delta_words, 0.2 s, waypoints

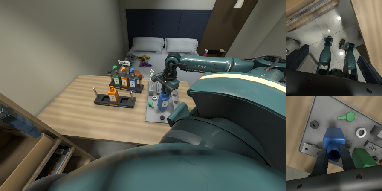R 130 398 410, 0 100 1, -55 -1 83, 27. L -295 215 55, 0 100 0, 71 0 71, 110. Base. Head -45 45. Camera 546, 0 71 71, 100 0 0

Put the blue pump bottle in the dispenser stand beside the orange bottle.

R left 21 up 44 away 4 cw 2 close 2 L right 0 B500500500 E501500
